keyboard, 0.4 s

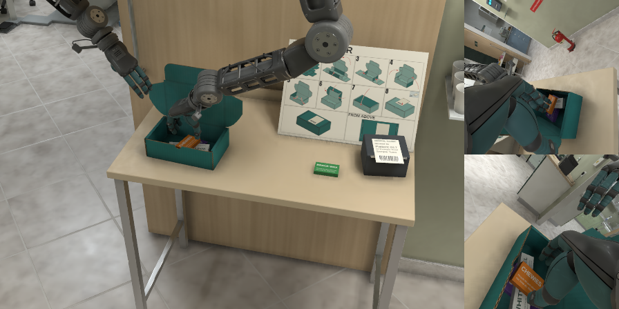R -146 923 1379, 10 98 19, -88 0 47, 60, tips 15 10 125, 21 85 126, 4 84 125, -13 85 122. L -296 817 1465, 34 92 22, -55 0 84, 73, tips 15 -3 124, 21 -91 126, 4 -90 125, -13 -92 121. Base. Camera 1807, -1 59 81, 100 1 0

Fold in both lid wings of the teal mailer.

R> d51 r67 s8 i5 q17 z9 thumb 0 -3 0 index 0 3 0 middle 0 2 0 ring 0 4 0 L> d48 r8 w17
